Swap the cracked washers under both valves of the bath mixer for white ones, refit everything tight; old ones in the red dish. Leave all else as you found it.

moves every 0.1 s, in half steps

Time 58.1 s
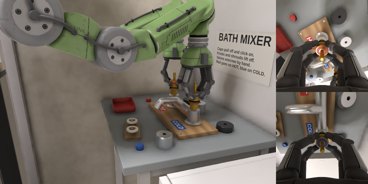C518 R543555417500600500597500524012t518486647i518515647m482515647r482486647e482520375 L533555456500600500597500478013t519514647i518485648m482486647r482513648e459519450

Rt500504498i500495498m500495498r500504498 Lt500496498i500506497m500505498r500494497
Rt500509496i500488495m500487494r500511495 Lt500491496i500514494m500511495r500486494
Rt500511496i500484494m500484493r500513494 Lt500488495i500516493m500513493r500483492
Lt500489496r500485494
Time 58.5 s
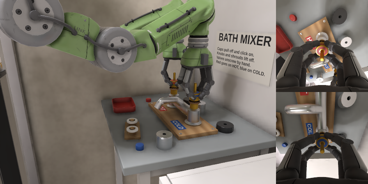C518 R543556417500600500597500524009t519488646i518513646m482512646r482489646e482520375 L533556456500600500597500478009t519512646i518487646m482489646r482511646e459519450

R500502502500486500500i500487495 L500504498500486500500t499491496
R500502502500460500500 L500502498500460500500
R500502500500432500500 L500502500500432500500t499492497
R500502500500410498500 L500502498500410498500t499490496i500516493m500514494r500485493
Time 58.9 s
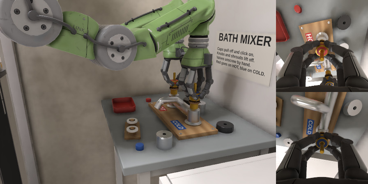C518 R543556417500600500583500556007t519489646i518512646m482512646r482489646e481519375 L533556456500600500599500513009t519512646i518487646m482489646r482510646e458518450

R500502500500398498500 L500502498500398498500t499492497i500514494m500512495r500487494
R498502500500392500500t499510496i500486494m500485494r500514494 L500502498500392500500t499491496i500515494m500513494r500486494
R500502500500392500500t499511495i500484492m500483492r500516492 L500502498500392500500t499489496i500516493m500515494r500484493
R500502500500392500500t499512494i500482491m500481491r500518491 L500502498500392500500t499488495i500518492m500517493r500482492
